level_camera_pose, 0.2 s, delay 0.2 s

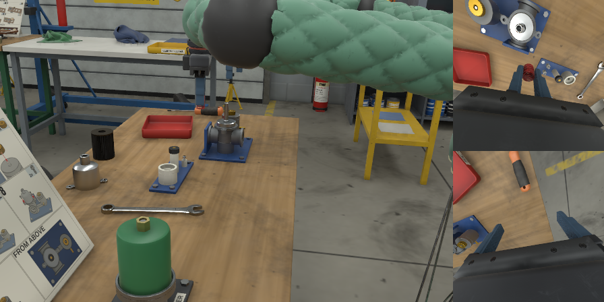R 35 306 1536, 0 100 0, 30 0 95, 110. L -60 304 1158, -1 100 0, -2 0 -100, 22. Camera 467, 1 36 93, 100 -2 0
R509576634500600500530500595110 L485576539499600500498500400022

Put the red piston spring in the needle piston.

L501570547500600499485499401000
